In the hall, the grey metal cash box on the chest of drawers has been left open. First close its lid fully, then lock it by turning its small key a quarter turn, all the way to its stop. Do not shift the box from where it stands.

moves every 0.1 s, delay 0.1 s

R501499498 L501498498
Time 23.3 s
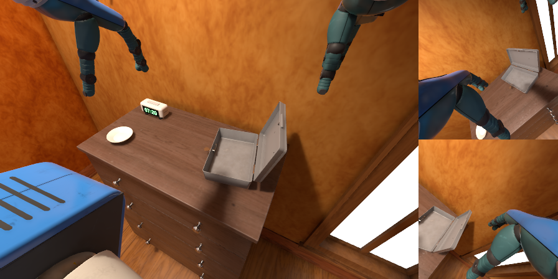C542 R548534332500600500550500587096t515488623i521606624m504606625e600510261 L456536334500600500450500413096t515512623i521394624m504394625e380538295

Lm500502500
Li498500500m500519499
L500499498i496500500m500544485
R500498498 Li495500500m501555462
Lm502542456
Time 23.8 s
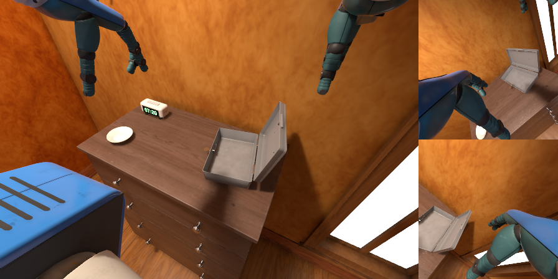C542 R548534332500600500550500587096t515488623i521606624m504606625e600510261 L456536334500600499450500413087t515512623i518395624m504426618e380538295

Li498500500m502519468
hold
Lm500502493
Lt500499500i499501500m500500495
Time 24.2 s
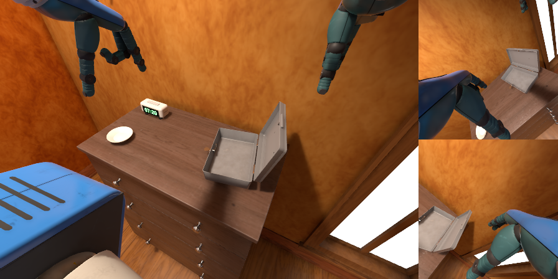C542 R548533332500600500550500587096t515488623i521606624m504606625e599510261 L456536334500600499450500413072t515512623i516395624m506457578e380538295

R502499496 Lt500489501i499511501
R504499492e504496493 Lt500491501
R510499484e509491483 Lt500492501
R515498476e515492476 Lt500495501i500505501
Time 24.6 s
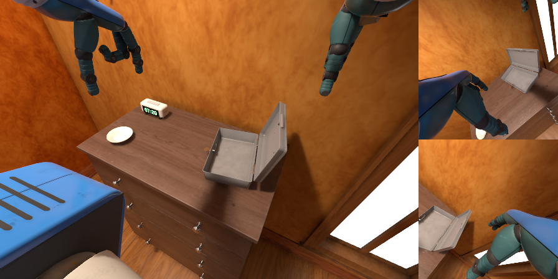C542 R549534330500600500550500587096t515488623i521606624m504606625e600510259 L456536334500600499450500413058t515503624i515405625m506456574e380538295

R521498467 Lt500498500i500501500
R524498462 Lt500499500
R526499461
R523499465 Li500499500
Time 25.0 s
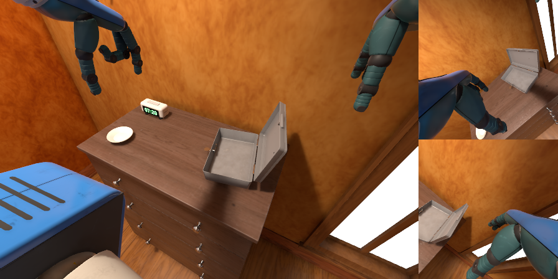C542 R557534318500600500550500587096t515488623i521606624m504606625e608508249 L456536334500600499450500413054t515500625i515407625m506456574e381538295

R517499473
R511499482
R506499490
hold
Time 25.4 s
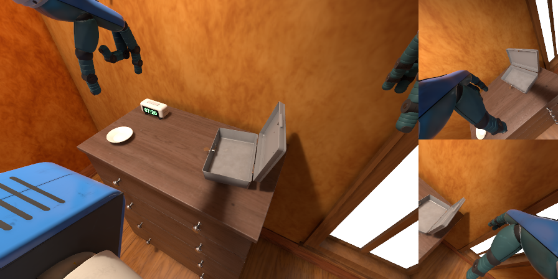C542 R563534309500600500550500587096t515488623i521606624m504606625e615510238 L456536334500600500450500413055t515501625i515406625m506456574e380538296

hold
hold
hold
hold
hold
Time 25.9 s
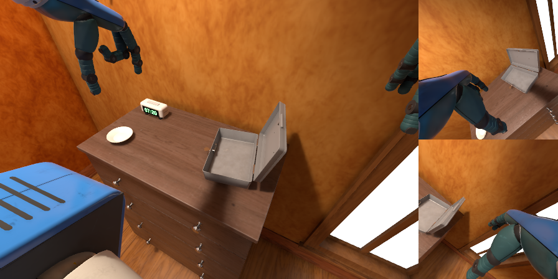C542 R563534309500600500550500587096t515488623i521606624m504606625e615510238 L456536334500600499450500413055t515501625i515406625m506456574e380538295

R501498497 L501497497
R501497496 L501497496
hold
L501498497
hold
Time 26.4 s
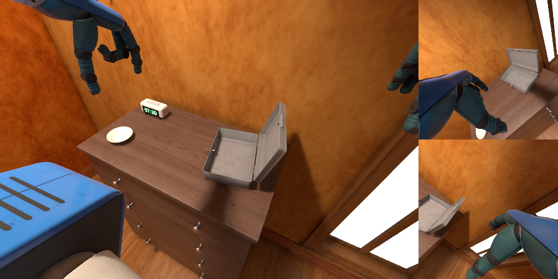C542 R563533308500600500550500587096t515488623i521606624m504606625e615510237 L456536333500600500450500413055t515501625i515406625m506456574e380538295

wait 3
L500499499500499499500
L499499501499498498500
L498500503498496496500
L497500506497494495500e499509503
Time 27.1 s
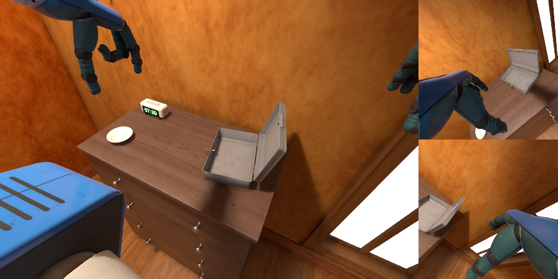C542 R563533308500600500550500587096t515488623i521606624m504606625e615510237 L456536334502600499451500413055t515501625i515406625m506456574e380538295

L496501508495493493500e500512505
L496502510494492492500e500511504
L496504512493490491500e500514505
L496505514493489489500e501517506
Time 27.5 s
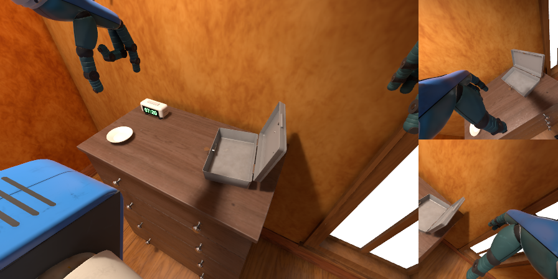C542 R563533308500600500550500587096t515488623i521606624m504606625e615510237 L455537338512599492461498408055t515501625i515406625m506456574e380543297

L497506516491489488500e501519507
L498508519490488487500e503520509
L501510521488487487500e506520513
L504513522487487487500e508523516
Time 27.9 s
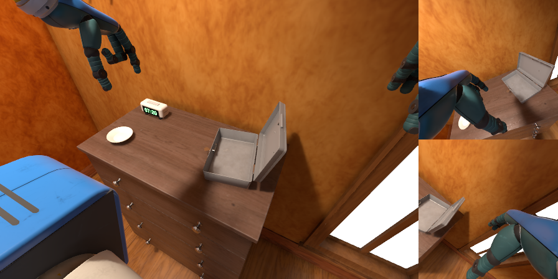C542 R563533308500600500550500587096t515488623i521606624m504606625e615510237 L454540345531594483475491404055t515501625i515406625m506456574e381552301

L508515523486488487500e511524518
L513517525485488487500e514526521
L519519525483488487500e517525523
L525520525482489488500e521522525
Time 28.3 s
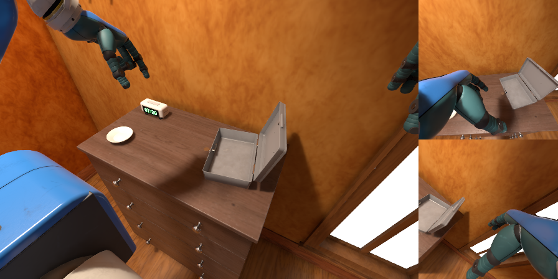C542 R563533308500600500550500587096t515488623i521606624m504606625e615510237 L457545353548583473487476404055t515501625i515406625m506456574e385558306

L531520524482490490500e525520527
L538520522481491492500e528516529
L545522520481491495500e532514531
L552520517482492497500e538511533
